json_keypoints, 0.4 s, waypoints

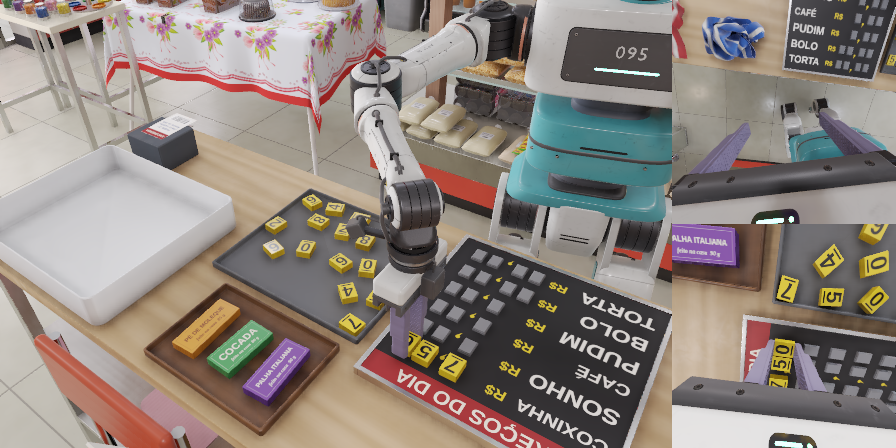R 592 -248 884, 0 0 -100, -96 26 0, 35. L 266 158 1159, 0 0 -100, 0 -100 0, 128. Base. Camera 1171 -112 1573, -73 -31 -61, -36 93 -5
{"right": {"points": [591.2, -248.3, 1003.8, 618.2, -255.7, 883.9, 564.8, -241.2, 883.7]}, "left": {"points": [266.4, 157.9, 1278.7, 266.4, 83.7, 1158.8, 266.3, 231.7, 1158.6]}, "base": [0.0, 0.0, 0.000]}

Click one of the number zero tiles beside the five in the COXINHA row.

{"right": {"points": [590.5, -247.9, 984.3, 612.4, -253.9, 864.3, 569.2, -242.1, 864.2]}}
